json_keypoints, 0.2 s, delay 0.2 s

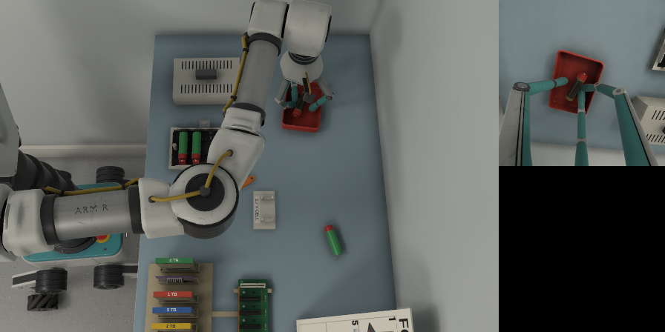R 641 122 17, 0 0 -100, -89 45 0, 21, tips 0 -40 199, 6 2 198, -5 2 198. Camera 495 -417 1071, 3 35 -94, 100 -8 0
{"arm": {"points": [641.2, 121.3, 137.2, 659.6, 112.5, 17.2, 623.1, 131.0, 17.2], "thumb": [0.0, -39.8, 199.3], "index": [5.6, 1.7, 198.5], "middle": [-4.7, 1.6, 198.3]}}

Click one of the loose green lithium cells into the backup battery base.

{"arm": {"points": [641.8, 114.8, 175.8, 657.4, 104.5, 55.8, 626.5, 126.3, 55.9], "thumb": [0.0, -40.4, 199.1], "index": [2.8, 1.5, 197.5], "middle": [-2.5, 1.6, 197.6]}}
